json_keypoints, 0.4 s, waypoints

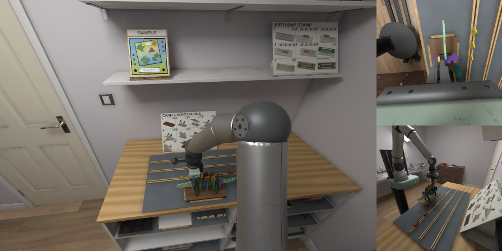R 475 60 968, 0 0 -100, 100 0 0, 3. Base. Camera 21 139 1603, 83 -10 -55, -12 -99 0
{"arm": {"points": [475.5, 59.9, 1087.7, 463.8, 60.1, 967.7, 486.9, 60.0, 967.7]}, "base": [0.0, 0.0, 0.000]}

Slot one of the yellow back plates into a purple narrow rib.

{"arm": {"points": [475.6, 60.0, 1087.0, 458.2, 59.8, 966.9, 493.3, 59.8, 967.0]}, "base": [-0.1, 0.3, 0.000]}
